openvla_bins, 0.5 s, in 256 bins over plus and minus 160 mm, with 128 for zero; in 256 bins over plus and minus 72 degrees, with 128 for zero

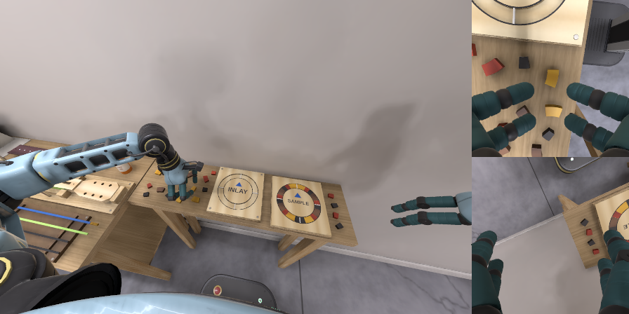R 408 154 316, 0 66 75, -82 -43 38, 112, tips 19 -66 131, 19 66 131, -19 66 131, -19 -66 131. L -157 112 541, 20 70 69, -9 71 -69, 28, tips 19 22 109, 19 -22 109, -19 -22 109, -19 22 109. Base. Camera 547, 0 -66 -75

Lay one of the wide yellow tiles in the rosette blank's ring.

128 128 128 128 128 128 255 128 128 128 128 128 128 128 128 128 128 128 128 138 135 127 131 136 136 65 128 128 128 128 128 128 128 128 128 128 128 128 128 128 128
